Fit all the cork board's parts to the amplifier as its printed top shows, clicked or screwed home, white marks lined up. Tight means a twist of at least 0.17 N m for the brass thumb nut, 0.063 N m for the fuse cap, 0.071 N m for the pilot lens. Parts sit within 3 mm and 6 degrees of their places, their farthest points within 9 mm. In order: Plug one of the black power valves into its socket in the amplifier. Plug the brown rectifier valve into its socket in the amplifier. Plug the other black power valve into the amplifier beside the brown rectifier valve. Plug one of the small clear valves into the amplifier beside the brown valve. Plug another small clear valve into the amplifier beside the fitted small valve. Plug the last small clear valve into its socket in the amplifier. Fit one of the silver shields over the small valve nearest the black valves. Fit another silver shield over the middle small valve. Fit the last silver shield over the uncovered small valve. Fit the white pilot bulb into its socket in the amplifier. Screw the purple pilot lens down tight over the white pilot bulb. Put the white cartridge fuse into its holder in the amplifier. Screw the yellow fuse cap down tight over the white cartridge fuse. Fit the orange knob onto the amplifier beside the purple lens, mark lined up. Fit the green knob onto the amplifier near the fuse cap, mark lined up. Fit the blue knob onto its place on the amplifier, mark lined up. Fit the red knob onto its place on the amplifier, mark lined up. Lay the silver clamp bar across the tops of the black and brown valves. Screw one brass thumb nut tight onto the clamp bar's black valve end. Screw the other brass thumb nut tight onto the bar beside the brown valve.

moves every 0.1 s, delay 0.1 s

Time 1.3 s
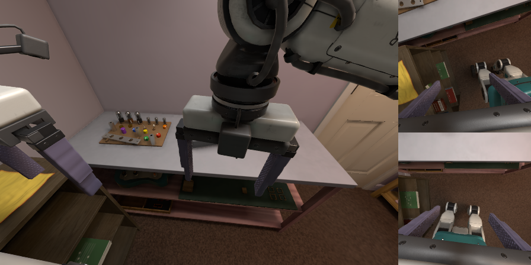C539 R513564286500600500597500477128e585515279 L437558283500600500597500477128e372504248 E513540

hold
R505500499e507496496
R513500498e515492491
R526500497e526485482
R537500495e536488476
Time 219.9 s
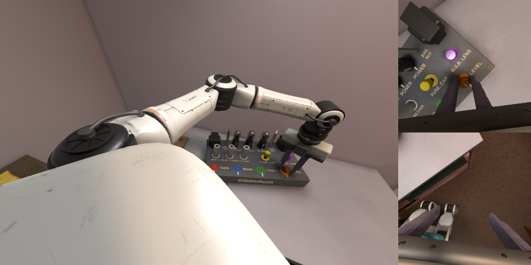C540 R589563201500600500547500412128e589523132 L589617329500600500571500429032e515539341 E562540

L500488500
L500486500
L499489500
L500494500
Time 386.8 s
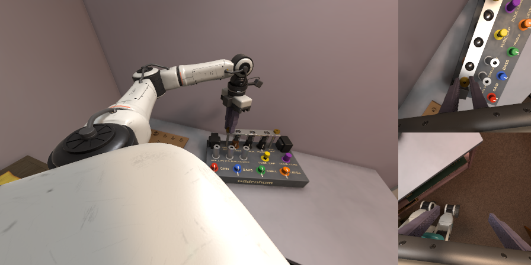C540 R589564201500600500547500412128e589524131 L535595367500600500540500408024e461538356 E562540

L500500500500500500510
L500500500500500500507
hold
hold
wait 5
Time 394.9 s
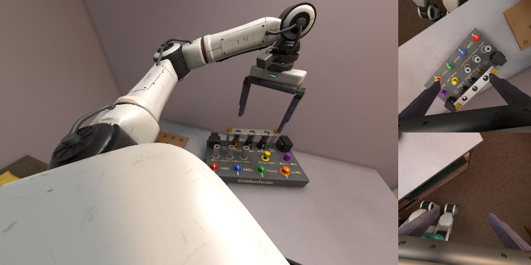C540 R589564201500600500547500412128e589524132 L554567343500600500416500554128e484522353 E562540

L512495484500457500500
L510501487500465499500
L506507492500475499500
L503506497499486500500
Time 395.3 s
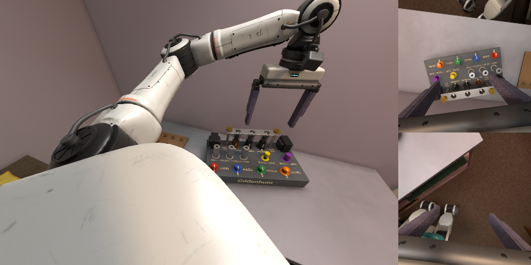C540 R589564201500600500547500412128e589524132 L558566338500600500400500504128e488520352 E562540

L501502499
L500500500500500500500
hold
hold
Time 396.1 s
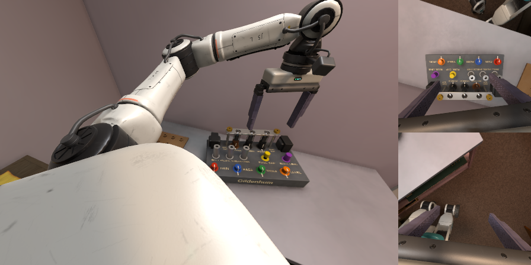C540 R589564201500600500547500412128e589524132 L559567337500600500400500492128e489521352 E562540

hold
hold
hold
hold
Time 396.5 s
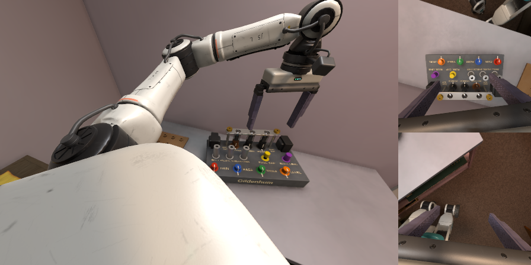C540 R589564201500600500547500412128e589524132 L559567337500600500400500492128e489521352 E562540

done
